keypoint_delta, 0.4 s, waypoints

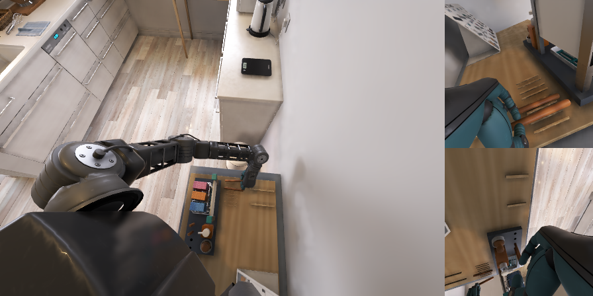R -106 628 -323, 54 18 82, -56 81 19, 9, tips 18 30 107, 18 64 108, 7 44 74, -10 40 66. L 108 838 152, -22 97 7, 6 -6 100, 1, tips 18 -34 106, 19 -56 108, 6 -45 62, -10 -43 56. Base. Camera 887, 0 92 39, 100 0 0

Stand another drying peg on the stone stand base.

R500500500502496499497504501t500499500i500500500m500500500r500500500 L462452488585496530591501540t500496498i501505498m500500500r500500500 B500500500
